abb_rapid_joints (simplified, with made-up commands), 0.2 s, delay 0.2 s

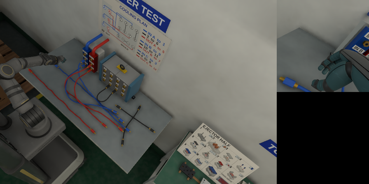R joints -88 56 -59 103 70 17 8, 483 320 101, 7 26 -96, 99 -16 3, 24, tips 13 21 105, 17 58 105, 3 58 105. Torso joints 574. Base. Camera -60 -570 1392, 50 19 -84, 61 -77 19
MoveAbsJ [-88.4,55.9,-59.4,103.2,70.4,16.6,7.8], v10, fine, tool0;
g_MoveTo 24.1;
Set_thumb [12.7,21.3,104.6];
Set_index [17.3,57.9,105.4];
Set_middle [3.1,58.1,105.1];
Set_torso [574.2];
Set_base [0.0,0.0,0.0];

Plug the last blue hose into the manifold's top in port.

MoveAbsJ [-59.0,43.7,-20.3,102.9,67.9,-7.3,-16.0], v800, fine, tool0;
g_MoveTo 24.0;
Set_thumb [12.6,21.0,104.6];
Set_index [17.7,58.7,105.3];
Set_middle [3.1,58.0,105.1];
Set_torso [575.5];
